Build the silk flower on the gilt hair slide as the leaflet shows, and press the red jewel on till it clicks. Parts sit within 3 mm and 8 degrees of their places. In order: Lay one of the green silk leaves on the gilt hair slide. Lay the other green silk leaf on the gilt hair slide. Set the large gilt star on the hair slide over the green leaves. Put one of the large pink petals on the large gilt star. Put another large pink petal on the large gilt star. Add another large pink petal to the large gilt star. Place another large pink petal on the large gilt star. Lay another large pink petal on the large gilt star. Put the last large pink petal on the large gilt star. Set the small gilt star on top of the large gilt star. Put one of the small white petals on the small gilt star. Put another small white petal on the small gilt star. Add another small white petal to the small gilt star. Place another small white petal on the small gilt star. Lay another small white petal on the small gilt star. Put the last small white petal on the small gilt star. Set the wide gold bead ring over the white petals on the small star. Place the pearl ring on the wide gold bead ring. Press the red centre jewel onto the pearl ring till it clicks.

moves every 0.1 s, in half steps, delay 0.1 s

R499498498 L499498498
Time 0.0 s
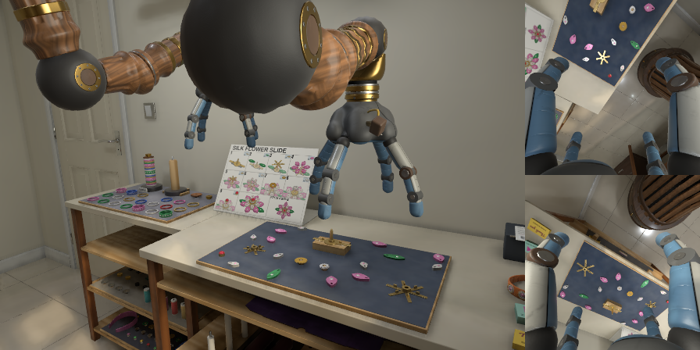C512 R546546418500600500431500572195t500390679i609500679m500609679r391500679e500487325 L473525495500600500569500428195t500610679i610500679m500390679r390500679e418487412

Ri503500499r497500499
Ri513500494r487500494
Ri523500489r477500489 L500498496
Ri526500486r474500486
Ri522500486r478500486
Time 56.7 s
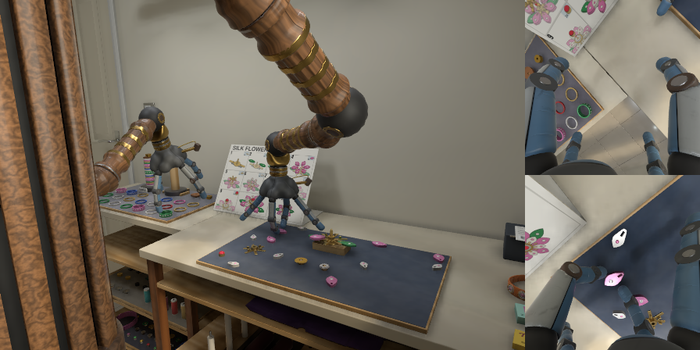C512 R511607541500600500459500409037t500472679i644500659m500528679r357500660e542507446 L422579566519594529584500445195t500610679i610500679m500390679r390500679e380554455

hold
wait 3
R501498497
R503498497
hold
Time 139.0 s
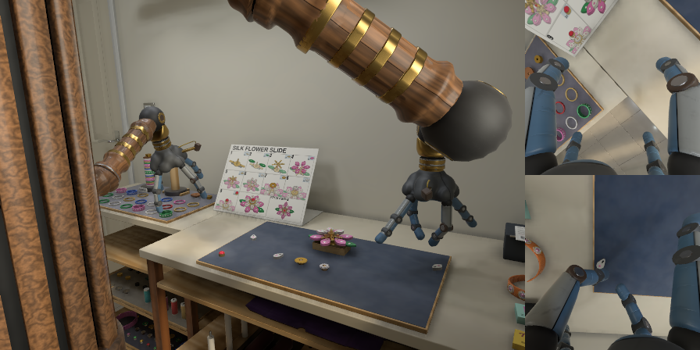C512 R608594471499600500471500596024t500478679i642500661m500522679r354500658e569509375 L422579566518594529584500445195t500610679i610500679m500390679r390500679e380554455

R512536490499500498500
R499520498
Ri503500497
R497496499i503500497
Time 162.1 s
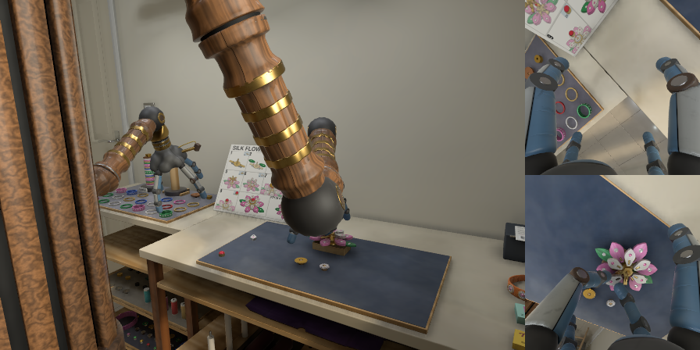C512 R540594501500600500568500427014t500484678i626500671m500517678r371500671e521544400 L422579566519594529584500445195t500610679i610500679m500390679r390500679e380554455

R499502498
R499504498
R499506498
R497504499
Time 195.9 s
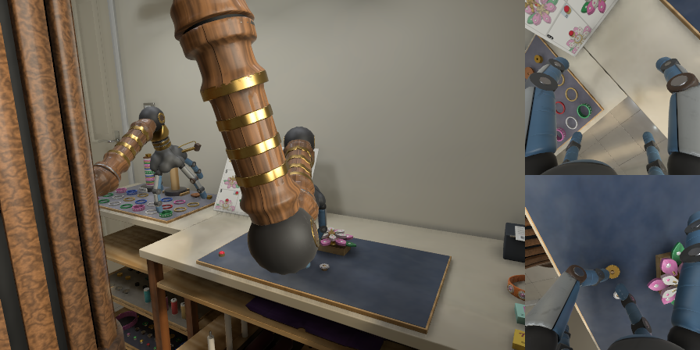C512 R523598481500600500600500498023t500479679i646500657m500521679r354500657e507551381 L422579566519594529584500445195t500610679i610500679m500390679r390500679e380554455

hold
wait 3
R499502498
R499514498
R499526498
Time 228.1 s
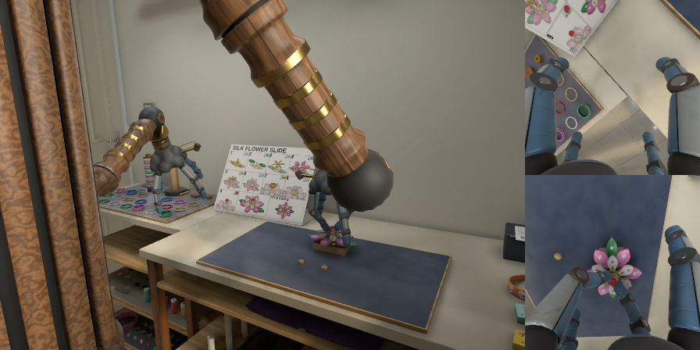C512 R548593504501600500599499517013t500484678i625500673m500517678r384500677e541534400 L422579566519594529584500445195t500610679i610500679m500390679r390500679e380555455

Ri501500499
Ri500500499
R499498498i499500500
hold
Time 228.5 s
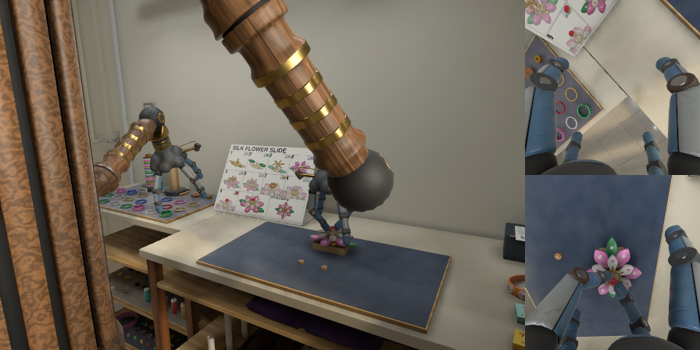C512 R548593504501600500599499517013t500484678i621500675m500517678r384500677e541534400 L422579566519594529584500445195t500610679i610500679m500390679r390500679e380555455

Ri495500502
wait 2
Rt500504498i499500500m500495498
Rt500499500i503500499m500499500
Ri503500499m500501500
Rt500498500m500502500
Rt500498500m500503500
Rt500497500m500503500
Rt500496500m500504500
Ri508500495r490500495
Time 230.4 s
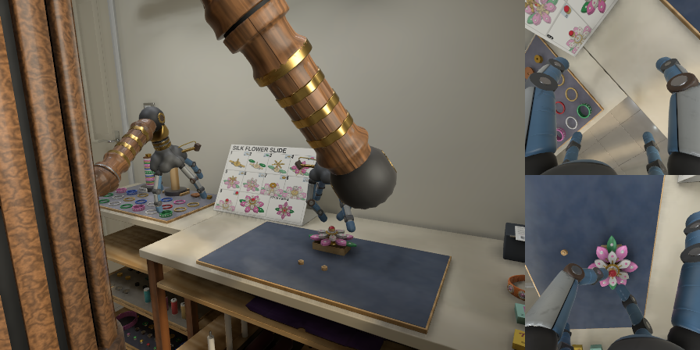C512 R548580504501600500599499517027t500476678i645500658m500523679r354500658e545531401 L422579566518594529584500445195t500610679i610500679m500390679r390500679e380555455

R506424479e567444493
R509452474e556452486
R507476477r497500497e536470487
R504490486e517486495
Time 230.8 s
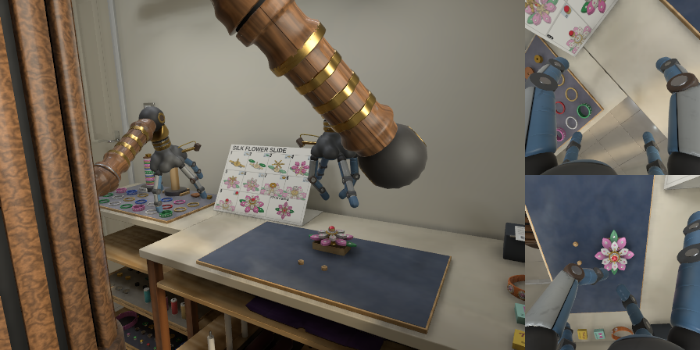C512 R550566499501600501599499517027t500476678i646500658m500523679r357500660e556522398 L422579566519594529584500445195t500610679i610500679m500390679r390500679e380555455

hold
hold
hold
hold
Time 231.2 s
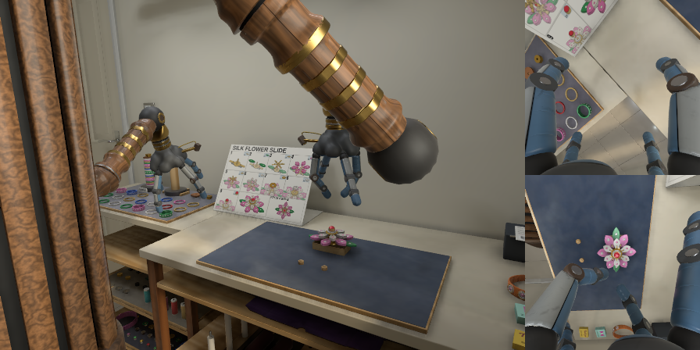C512 R550566499500600500599500517027t500476678i646500658m500523679r356500660e557521397 L422579566518594529584500445195t500610679i610500679m500390679r390500679e380555455

hold
hold
hold
hold
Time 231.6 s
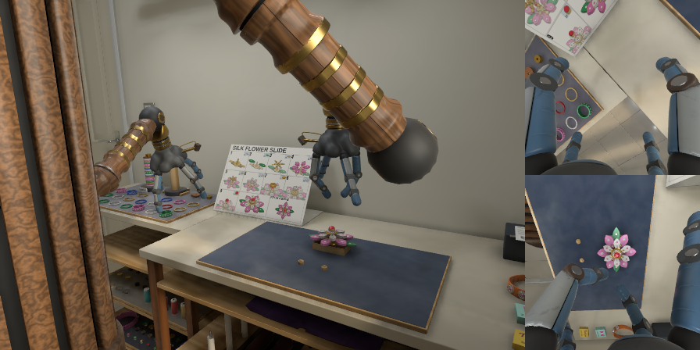C512 R550566498500600500599500517027t500476678i646500658m500523679r356500660e557521397 L422579566518594529584500445195t500610679i610500679m500390679r390500679e380555455

hold
hold
hold
hold
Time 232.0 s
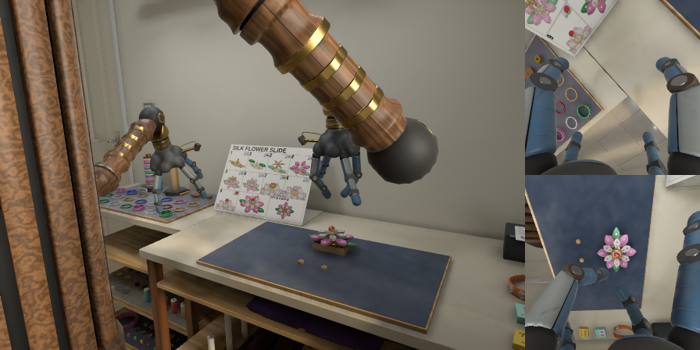C512 R550566499500600500599500517027t500476678i646500658m500523679r356500660e557521397 L422579566518594529584500445195t500610679i610500679m500390679r390500679e380555455

done
